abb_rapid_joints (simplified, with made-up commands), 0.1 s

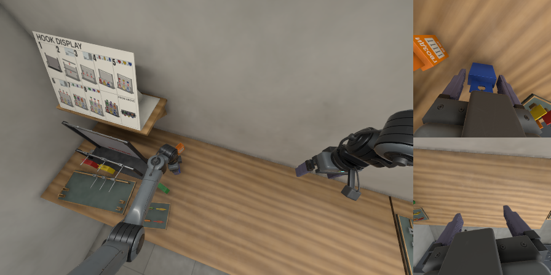R joints -34 127 24 125 -60 16 148, 391 -348 427, 0 0 -100, 0 -100 0, 94. L joints 14 2 -6 67 -21 -80 -48, 494 202 57, 0 0 -100, -96 -28 0, 72. Torso joints 633. Head 4 62. Camera 224 4 947, 47 3 -88, 7 -100 0
T_ROB_R: MoveAbsJ [-33.8,127.4,24.3,124.9,-59.9,16.1,148.1], v10, fine, tool0;
T_ROB_R: g_MoveTo 94.0;
T_ROB_L: MoveAbsJ [13.8,2.2,-5.8,67.4,-21.0,-80.4,-47.8], v10, fine, tool0;
T_ROB_L: g_MoveTo 72.5;
Set_torso [632.8];
Set_head [3.9,61.9];

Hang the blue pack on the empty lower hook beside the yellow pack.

T_ROB_L: MoveAbsJ [13.8,2.0,-5.3,67.3,-21.3,-80.2,-48.0], v20, fine, tool0;
T_ROB_L: g_MoveTo 69.5;
